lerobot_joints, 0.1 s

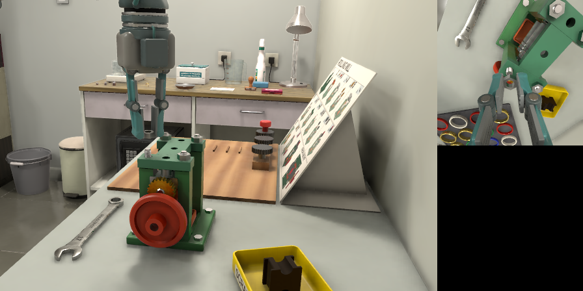R joints 0 96 122 122 0 -96 -125, 750 -1 191, 0 1 -100, 82 58 0, 16. Torso joints 653. Base. Camera 931 -569 336, -13 95 -28, 99 14 3
{"j1.pos": 0.2, "j2.pos": 96.2, "j3.pos": 121.9, "j4.pos": 121.9, "j5.pos": 0.3, "j6.pos": -96.2, "j7.pos": -125.4, "grip.pos": 17, "t1.pos": 652.6, "forward.pos": 0.0, "left.pos": 0.0, "turn_left.pos": 0.0}

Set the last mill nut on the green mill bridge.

{"j1.pos": 0.1, "j2.pos": 95.4, "j3.pos": 121.0, "j4.pos": 121.0, "j5.pos": -0.2, "j6.pos": -95.3, "j7.pos": -126.7, "grip.pos": 0, "t1.pos": 652.6, "forward.pos": 0.0, "left.pos": 0.0, "turn_left.pos": 0.0}
